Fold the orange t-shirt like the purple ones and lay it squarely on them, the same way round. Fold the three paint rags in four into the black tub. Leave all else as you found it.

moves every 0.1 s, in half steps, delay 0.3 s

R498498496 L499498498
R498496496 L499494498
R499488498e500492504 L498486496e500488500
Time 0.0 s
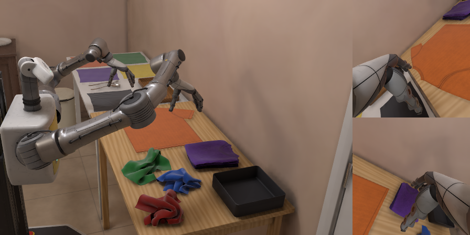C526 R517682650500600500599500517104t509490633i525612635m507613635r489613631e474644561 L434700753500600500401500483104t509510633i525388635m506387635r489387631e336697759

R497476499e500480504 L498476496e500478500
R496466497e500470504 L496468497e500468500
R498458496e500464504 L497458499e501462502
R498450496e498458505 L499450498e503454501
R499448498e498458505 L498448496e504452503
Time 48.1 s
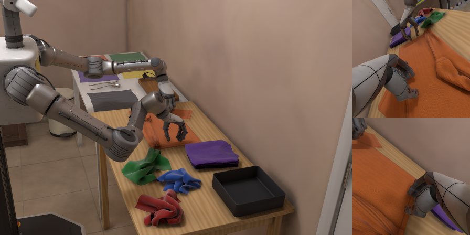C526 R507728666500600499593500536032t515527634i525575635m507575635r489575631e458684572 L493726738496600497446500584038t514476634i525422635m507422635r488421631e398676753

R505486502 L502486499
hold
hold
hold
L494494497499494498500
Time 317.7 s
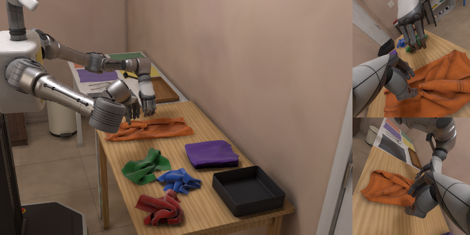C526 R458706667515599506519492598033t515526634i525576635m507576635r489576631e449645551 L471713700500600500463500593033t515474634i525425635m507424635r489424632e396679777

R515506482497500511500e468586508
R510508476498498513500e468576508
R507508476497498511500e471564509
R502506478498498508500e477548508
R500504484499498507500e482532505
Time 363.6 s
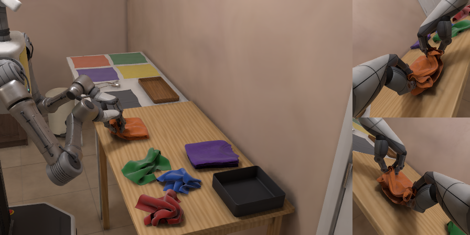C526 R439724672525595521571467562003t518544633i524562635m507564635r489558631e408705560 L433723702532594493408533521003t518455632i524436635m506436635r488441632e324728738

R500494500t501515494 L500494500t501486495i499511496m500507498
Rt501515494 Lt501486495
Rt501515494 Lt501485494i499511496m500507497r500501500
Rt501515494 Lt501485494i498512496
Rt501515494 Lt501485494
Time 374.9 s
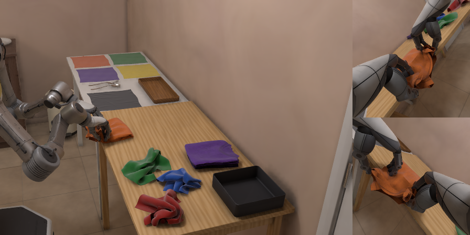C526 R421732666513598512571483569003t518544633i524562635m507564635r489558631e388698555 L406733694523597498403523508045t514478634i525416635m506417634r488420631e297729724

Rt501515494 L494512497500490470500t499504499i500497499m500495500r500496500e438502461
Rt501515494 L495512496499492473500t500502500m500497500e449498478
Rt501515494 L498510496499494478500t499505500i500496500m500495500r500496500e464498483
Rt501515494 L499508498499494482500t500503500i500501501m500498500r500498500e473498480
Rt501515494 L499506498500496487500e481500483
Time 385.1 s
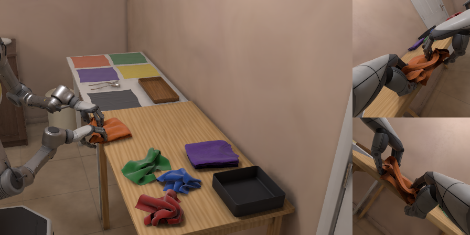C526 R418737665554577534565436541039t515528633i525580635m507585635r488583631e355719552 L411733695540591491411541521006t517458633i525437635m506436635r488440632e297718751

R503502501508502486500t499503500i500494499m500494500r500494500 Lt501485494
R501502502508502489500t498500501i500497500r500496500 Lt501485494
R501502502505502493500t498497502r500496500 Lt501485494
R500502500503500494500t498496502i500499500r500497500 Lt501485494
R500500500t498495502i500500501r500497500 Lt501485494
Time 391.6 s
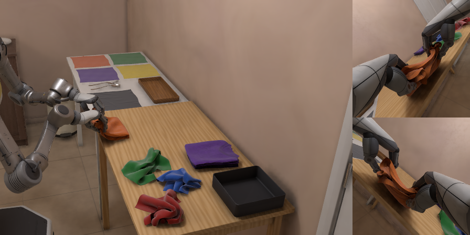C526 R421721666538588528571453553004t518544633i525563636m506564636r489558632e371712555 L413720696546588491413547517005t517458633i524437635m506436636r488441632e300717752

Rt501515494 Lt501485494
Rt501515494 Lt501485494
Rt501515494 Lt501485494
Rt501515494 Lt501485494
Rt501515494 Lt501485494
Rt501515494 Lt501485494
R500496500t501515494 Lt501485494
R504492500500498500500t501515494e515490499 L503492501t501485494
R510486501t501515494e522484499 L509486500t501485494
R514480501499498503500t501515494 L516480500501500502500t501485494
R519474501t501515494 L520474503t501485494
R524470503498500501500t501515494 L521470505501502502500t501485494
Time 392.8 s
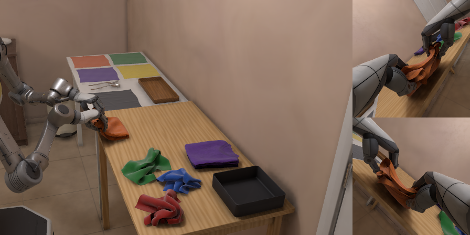C526 R422720666538588528570453553004t518544633i525563636m506564636r489558632e372711554 L413720697546588491413547517005t517458633i524437635m506436636r488441632e300717752

R525466504496498502500t501515494 L523466504501502502500t501485494
R524464503t501515494 L525464504502500504500t501485495
R526462502499498503500t501515494 L524462503500500504500t501485494
R526460502497498504500t501515494 L524462503500502504500t501485494
R523460504t501515494 L523460504t501485494
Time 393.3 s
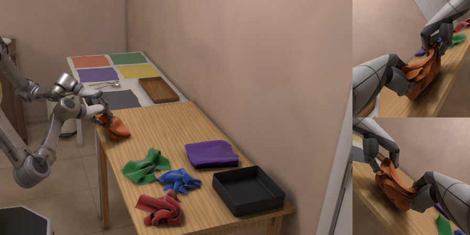C526 R427713667535589527571455555004t518544633i525563636m506564636r489558632e380706556 L419713697544589491413545518005t517458633i524437635m506436636r488441632e309714755

R520462503496498502500t501515494 L520460503502500504500t501485494
R516464500t501515494e534466504 L517462502502500504500t501485494
R513464500499500503500t501515494 L513464500502500504500t501485494
R512464498497500504500t501515494 L512464498500502504500t501485494
R510460497497498504500t501515494 L512460498500502504500t501485494e541468512
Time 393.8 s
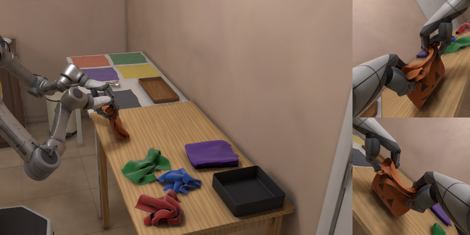C526 R434704668532591526571459557004t518544633i525563636m506564636r489558632e389698558 L425704699541591491411541518005t517458633i524437635m506436636r489441632e322708758

R511456494497498504500t501515494 L511458496502500504500t501485494e543466508
R511456492496498505500t501515494 L512456493502500504500t501485494
R511456492496498505500t501515494 L513454491501502506500t501485494
R511456492496498505500t501515494 L513456491501502506500t501485494
R510456490t501515494 L511456492501500506500t501485494
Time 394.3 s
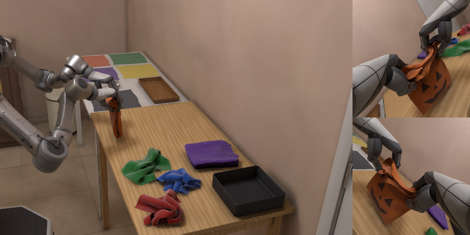C526 R438694668529592524571462559004t518544633i525563636m506564636r489558632e397689558 L430694698537593492409538519005t517458633i524437635m506436636r489441632e333700761

R508458489497500504500t501515494 L510456490t501485494
R508458489496498505500t501515494 L509458488502500504500t501485494
R508460489496498505500t501515494 L509462488503502505500t501485494
R508464489t501515494 L509464491501502506500t501484494
R504468491496500502500t501515494 L507468492500500504500t501484494
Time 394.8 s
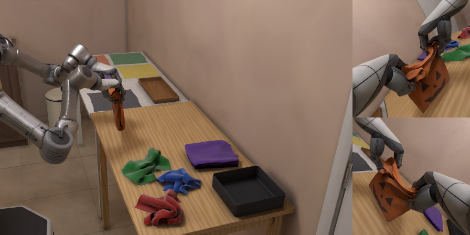C526 R441683665525594522572467561004t518544633i525563636m506564636r489558632e403680558 L433683696532594493408533520005t517458633i524437635m506436635r489441632e344692760

R502474492496498502500t501515494 L505472493502500504500t501484494
R502478495496498502500t501515494 L502478495t501484494
R502484495t501515494 L500482496t501484494
R500490496t501515494 Lt501484494
R499494498t501515494 L499496498t501484494
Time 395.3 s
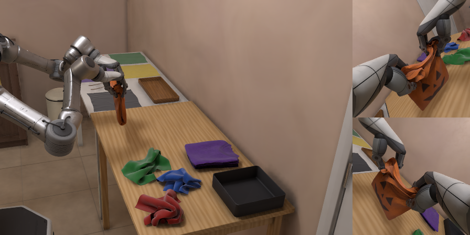C526 R443674663522596519572471563004t518544633i525563636m506564636r489558632e407671557 L436674694528596494406528521005t517458633i524437635m506436635r489441632e353684759

Rt501515494r500499500 Lt501484494
Rt501515494 Lt501484494
Rt501515494 Lt501484494
Rt501515494 Lt501484494
Rt501515494 Lt501484494 B503497500
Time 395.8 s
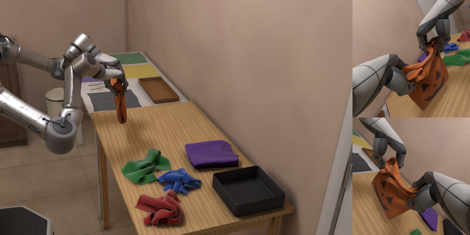C526 R444672662521596518572472563004t518544633i525563636m506564636r489557632e407669557 L436672693527596494406528522005t517458633i524437635m506436635r489441632e355683758

Rt501515494 Lt501484494 B510492500
Rt501515494 Lt501484494 B518486500
R504502495501500502500t501515494 L505502497501500502500t501484494 B526480500
Rt501515494 Lt501484494 B533475500
Rt501515494m500493497 Lt501484494 B539470500
Rt501515494 Lt501484494 B544466500
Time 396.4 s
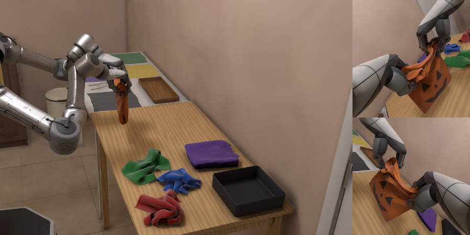C526 R450672660521596518572472563004t518544633i525563636m506564636r489557632e412670555 L442672690528596494407528522005t517458633i524437635m506436635r489441632e360683756

Rt501515494 Lt501484494 B548463500
Rt501515494 Lt501484494 B550460500
Rt501515494 Lt501484494 B552459500
Rt501515494 Lt501484494 B553459500
Rt501515494 Lt501484494 B553459500
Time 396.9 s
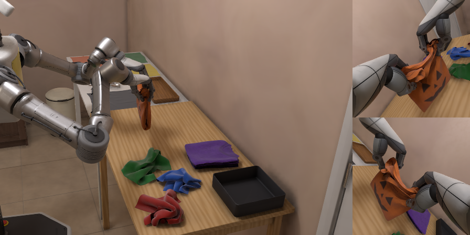C526 R477672648521596518572472563004t517544633i525563636m506564636r489557632e437670544 L469672679527596494406528522005t517458633i524437635m506436635r489441632e385683745

Rt501515494 Lt501484494 B551461501
R497498499t501515494 Lt501484494 B547463500
Rt501515494 Lt501484494 B543466500
Rt501515494 Lt501484494 B538471500
Rt501515494 Lt501484494 B531476500
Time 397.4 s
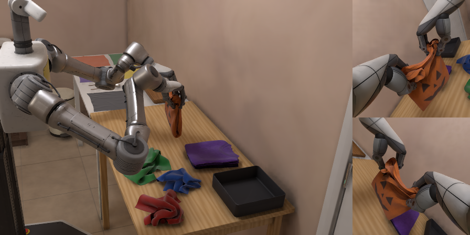C526 R510672633520596518572472563004t517544633i525563636m506564636r489557632e470670530 L502672664527596494406527521005t517458633i524437635m506436635r489441632e418683731

Rt501515494 Lt501484494 B524481500
Rt501515494 Lt501484494 B517487500
Rt501515494 Lt501484494 B509493500
Rt501515494 Lt501484494
Rt501515494 Lt501484494
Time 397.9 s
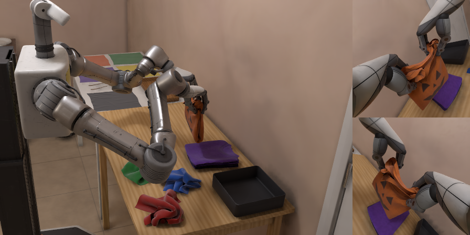C526 R530672624520596519572472563004t517544633i525563636m506564636r489557632e492670520 L523672655527596494406527522005t517458633i524437635m506436635r489441632e440683721

Rt501515494 Lt501484494
Rt501515494 Lt501484494
Rt501515494 Lt501484494
Rt501515494 Lt501484494
Rt501515494 Lt501484494
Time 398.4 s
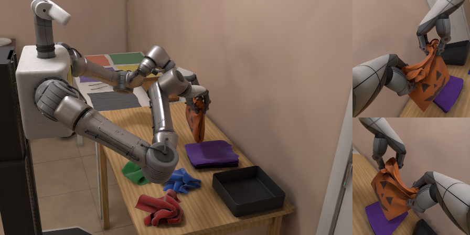C526 R531672624521596518572472563004t517544633i525563636m506564636r489557632e495670519 L523672655527596494406528522005t517458633i524437635m506436635r489441632e443683720

Rt501515494 Lt501484494
Rt501515494 Lt501484494
Rt501515494 Lt501484494
Rt501515494 Lt501484494
Rt501515494 L497498499t501484494
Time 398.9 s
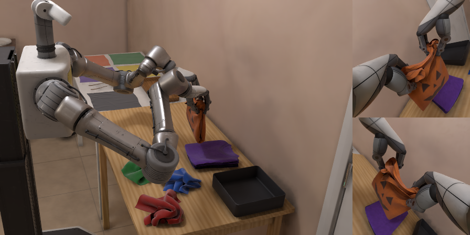C526 R531672624521596518572472563004t517544633i525563636m506564636r489557632e495670519 L524672654527596494406528522005t517458633i524437635m506436635r489441632e443683719

R495502496t501515494 L495502496t501484494
R494506489t501515494 L494506489t501484494
R494510485t501515494 L492510486t501484494
R496512484498500501500t501515494 L493514483501500502500t501484494
R497514481t501515494 L492516481t501484494
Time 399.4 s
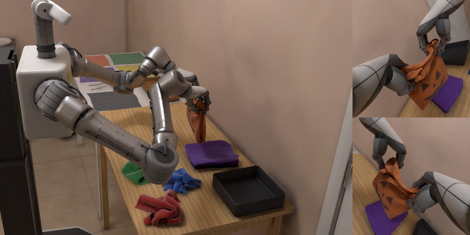C526 R531673623521596518572472563004t517544633i525563636m506564636r489557632e495670518 L523673654527596494406528521005t517458633i524437635m506436635r489441632e443683719

R496514480498500501500t501515494 L491518480501500502500t501484494
R494518481497500504500t501515494 L490520478500500504500t501484494
R494520481t501515494 L492520477t501484494
R496520480496500502500t501515494 L493522479502500504500t501484494
R496520480496500502500t501515494 L492522481502500504500t501484494
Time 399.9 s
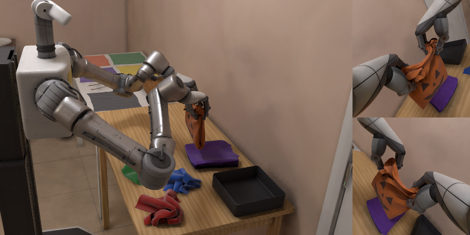C526 R530677618520597517573474564004t517544633i525563636m506564636r489557632e492672514 L522678649526597495406526521005t517458633i524437635m506436635r489441632e443686716

R495520482497500504500t501515494 L492524481500500504500t501484494
R496520484496500505500t501515494 L493524483500502504500t501484494
R497522486496500505500t501515494 L494522485501502506500t501484494
R498520488497500504500t501516494 L495522487501500506500t501484494
R498518492497500504500t501516494 L495520491500500504500t501484494
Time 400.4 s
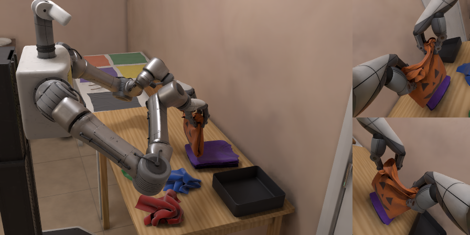C526 R529683613517597515573478564004t517543633i525563636m506564635r489557632e489674509 L520684643522598495405522522005t517458633i524437635m506436635r489441632e443689712

R497518495496500505500t501516494 L498518496500500504500t501484494
R497518499494500506500t501516494m500493497 L500518500501500506500t501484494
R501518502494500506500t501516494 L500518500502500508500t501484494
R504516503495500507500t501516493 L501516502500500509500t501484494
R504514503495500507500t501516493i498488495 L504514503500500509500t501484494
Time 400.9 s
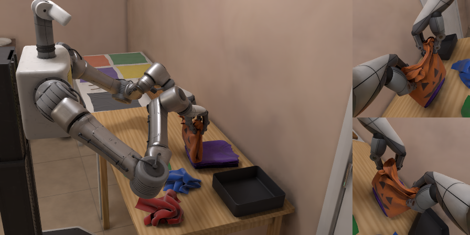C526 R529689610512599511574483565004t517543633i525563636m506564635r489557632e487675507 L520691641517599496404517522005t517458633i524437635m506436635r489441632e443691710

R504514503494500510500t501516494 L505514502501500511500t501484494
R506514503494500510500t501516494 L505516502500500513500t501484494
R508516502494500510500t501516494 L506516503500500513500t501484494
R508518502494500510500t501516494 L508514502500500512500t501484494
R511516503493500513500t501517494 L511514503500500513500t501484494
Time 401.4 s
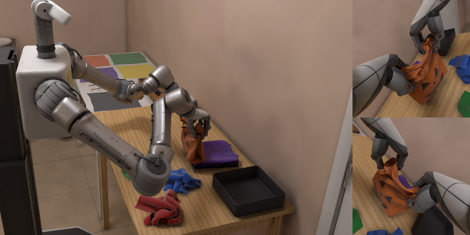C526 R530694611504600506575493565004t517543633i525562635m507564635r489557632e489674509 L521696641507600497403508522005t517458633i524437635m506436635r489441632e444691709

R515516506493500513500t501517493 L515514506499500514500t501484494
R519516506493500513500t501517493 L520514507499502514500t501484494
R522514506493500513500t501517493 L522514506499502514500t501484494
R514508504498500508500t501516493 L513508502t501484494
R503502501499500503500t501516493 L501502502499500503500t501484494
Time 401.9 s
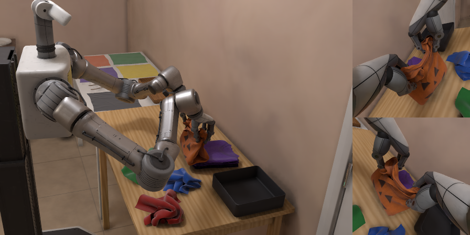C526 R533700612493600500575505566004t517543633i525562635m507564635r489557632e491673513 L524700642494600496403495522005t517459633i524437635m506437635r489441632e447689707

Rt501517493 L496496500t501484494
Rt501517494i498489496 Lt501484494
Rt501517494 Lt501484494
Rt501517493 Lt501484494
Rt501517493 Lt501484494
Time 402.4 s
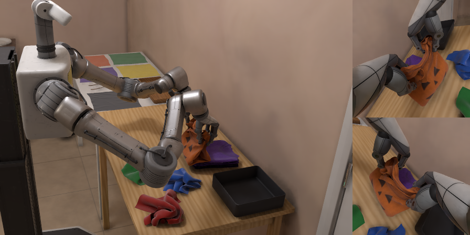C526 R536701612487599498575511565004t517543633i525562635m507563635r489557632e493671516 L526702642488599496403489523005t517459633i524437635m506437635r489441632e450687706

Rt501517494 Lt501484494
Rt501516494 Lt501484494
Rt501517494 Lt501484494
R500498500t501517493i499488496 Lt501484494
Rt501517493 Lt501484494
R505502502499500503500t501517493m499493497 L504502503500500504500t501484494
R516510505496500509500t501517493 L516510505499500510500t501484494
R524516507494500515500t501517493 L526514506499500514500t501484494
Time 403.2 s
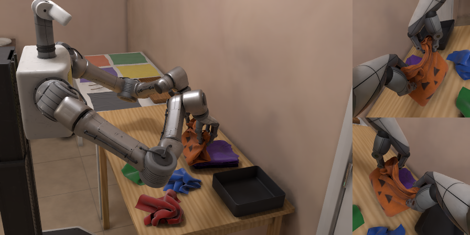C526 R536701612487599498575511565004t517543633i525562635m507563635r489557632e493671516 L526702642488599496403489523005t517459633i524437635m506437635r489441632e450687706

R527518508494500515500t501517493 L528516510499500514500t501484494
R526518506496498514500t501517493 L525516509498500513500t501484494
R523518505497500511500t501517493 L524514507498500513500t501484494
R522516506497500511500t501517493 L523516505498500513500t501484494
R524518507497500511500t501517493 L524516507497500511500t501484494
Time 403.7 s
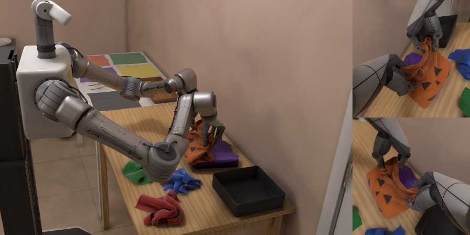C526 R542705614477597494573521565004t517543633i525562635m506563635r489557632e496670521 L532706644477597495405479523005t517459633i524437635m506437635r489441632e453684703

R524518507497500511500t502517493 L524516510497500511500t501484494
R524518507497500511500t502517493r500499500 L523516508497500511500t501484494
R522516506498500508500t502517493 L522514506498500508500t501484494
R521516505498500508500t502517494 L520514507498500508500t501484494
R519514506499500507500t502517494 L519514506498500508500t501484494
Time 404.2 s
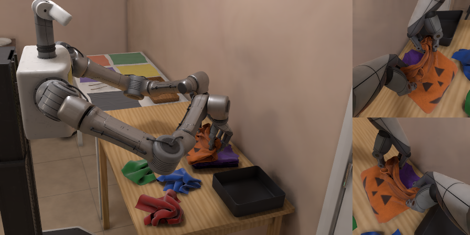C526 R548711615466593491570532564004t517542634i525562635m506563635r489557632e499668529 L539711645465594492408468524005t517459633i524437635m506437635r489441632e458680699

R518514504498500505500t502517493 L516514505498500505500t501484494
R516514505498500505500t502518493 L516514505498500505500t501484494
R516514505498500505500t502518493 L516514505498498505500t501484494
R515514503498500505500t502518493 L515514506498500505500t501484494
R514514504498500505500t502518493 L515514506498500505500t501484494
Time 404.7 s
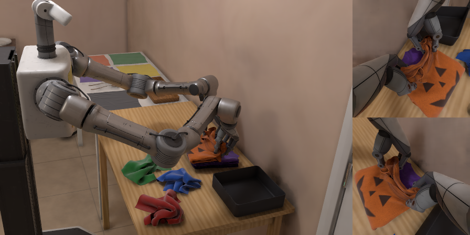C526 R554715617458590490567538564004t517542634i525561635m506563635r489556632e500667538 L544715647458590490411462525005t517459633i524437635m506437635r489441632e463676694

R512512505497500504500t502518493 L512512505500500504500t501484494
R511510503497500504500t502518493 L508512502500500504500t501484494
R507508501t502518493 L506508503499500503500t501484494
R504506500498500501500t502518493 L505504504t501484494
R503502501t502518493 L501502502500500500500t501484494
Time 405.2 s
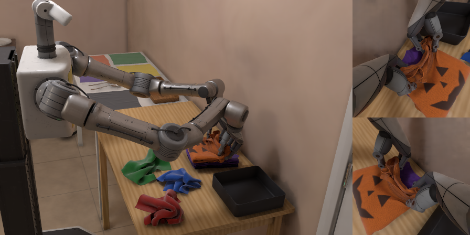C526 R558720618453587488564543563004t517542634i525561635m506563635r489556632e502666546 L549719648453587489414456525005t517459633i524438635m506437635r489441632e466673688

R498500501500500500500t502518493 Lt501484494
Rt502518493 Lt501484494
R497498499t502518493 Lt501484494
Rt502518493 Lt501484494
R498498501501500497500t501516494i498490496m500494498r500501500 L498500501t501486495i499509497m500505498
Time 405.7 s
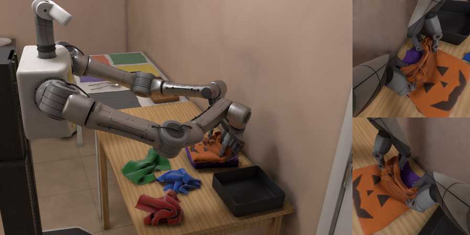C526 R559721618451586488564545563004t517542634i525561635m506563635r489556632e502665549 L550721648452587488414456525005t517459633i524438635m506437635r489441632e468671686

R499500503500500496500t500506497i499496498m501498499r500505500 L500500500503500496500t500494498i500504499m500502499r500497500
R502500504501502493500t499497500i499501500m501501500r500508500 L502498499504498491500t499503500i500498500m500498500r500493500
R503498505500502488500t498491501i500507501m500505500r500509499 L504498500503498489500t498510501i500492500m500493500r500491499
R503498505501502486500t499495501i500504500m500502500r500505500 L506500499505498488500t499506501i500496500m500497500r500495500
R505498504503502485500t499493501i500505500m500504500r500506500 L505498497506498485500t499507501i500495500m500496500r500494500
R503498505503502485500t499496500i500501500m500501500r500502500 L505496497505498484500t499505500i500498500r500497500
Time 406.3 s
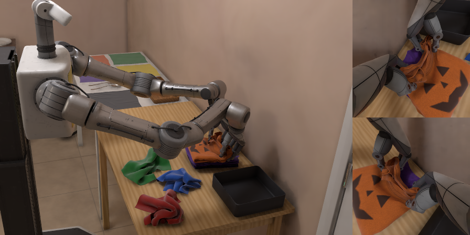C526 R560721619454588488566543562006t517540634i525562635m507564635r489561632e502665549 L551721648454588489413458524008t517461633i525436635m506436635r488438632e467672686

R504496507504502482500t499494500i500504500m500504500r500505500e498504488 L506496499504498482500t499508500i500495500m500495500r500494500
R505496509505502479500t500497499i500501500m500501500r500502500 L506496499504498482500t499504500i500498500m500498500r500498500
R504496507505502479500t499495499i500504500m500504500r500504500 L506494499506498481500t499505500i500496500m500496500r500496500
R503494505506502481500t500498499i500502500m500502500r500502500 L505494497505498479500
R504492503506502481500t499496500i500505500m500505500r500505500 L504494498505498479500t499504500i500495500m500494500r500494500
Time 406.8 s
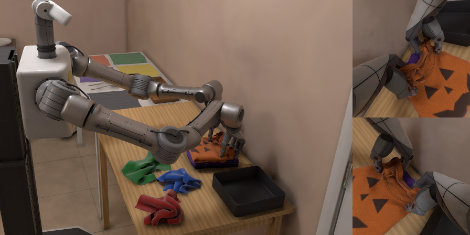C526 R563721621467594491572531562022t515530635i525568636m507569635r489569631e501668544 L554721648467594493407469521027t515472634i525429635m506429635r488428631e465676689

R502494504506502481500r500503500 L503492501505498479500t500500499i500498500m500497500r500497500
R499494503506500481500t499494500i500506500m500506500r500505500 L501492502504500482500t500502500i500495500m500495500r500495500
R498492501506500481500t499492500i500508500m500508500r500507500 L498492501504500482500t499505500i500493500m500494500r500493500e488512516
R497492499507500480500t498489499i500510500m500510500r500510500 L497494499503500480500t499509500i500490500m500491500r500491500
R498492501509500479500t500499500i500501500m500501500r500502500 L498492501502500478500t500501500i500499500m500499500r500499500
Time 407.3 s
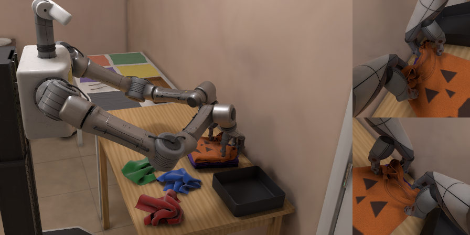C526 R565720622485599496578514561034t514524634i525574636m507574636r489575631e499671538 L557720648485599497403486518039t514478634i525423635m506422635r488422631e460681693

R498492501509500479500t500501500i500501500m500501500r500502500 L498490501501500477500t500502500i500499500m500499500r500499500
R498492501512500480500t500500501i500503500m500503500r500503500 L496492502498500476500t500502500i500499500m500499500r500498500
R498492501512500480500t499495500i500507500m500507500r500507500 L497492504498500476500t499505500i500495500m500495500r500495500
R500494500510500481500t500499500i500502500m500502500r500502500 L500494504499500478500t500502500i500498500m500498500r500498500
R503494501509500484500t500498500i500503500m500502500r500502500 L502496504499500482500t500502500i500498500m500498500r500498500
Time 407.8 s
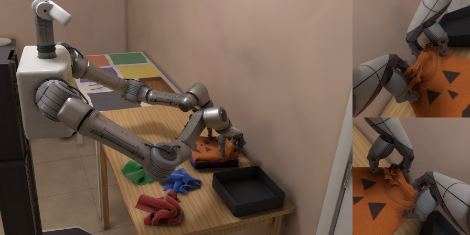C526 R566718623504600503579495562048t513517634i525582636m507582636r489583631e495677532 L558718648505600500402505517050t513483634i525416635m506416636r488415631e455686697

R501496502507500487500r500501500 L501496502500500487500
hold
hold
hold
hold
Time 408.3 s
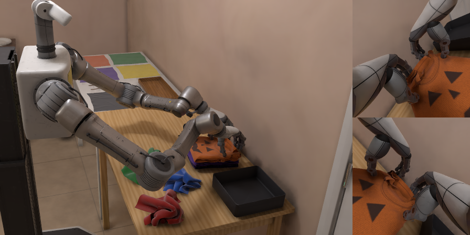C526 R567717623520597512576477560058t512514634i525588636m507588636r489588631e490684528 L559716648523597499404523517059t512487634i525412635m506412636r488411631e449692699

L498498501
hold
Rm500501500r500501500
R500494500t500499500 L498494501t500501500i500499500m500499500r500499500
R500488500 L500488500t500501500r501500500
R500482500t500499500i500501500m500501500r500501500 L500482500t500501500i500499500m500498500r500499500
R500478500t500499500 L500478500i500499500m500499500r500499500
R500476500 L498476501
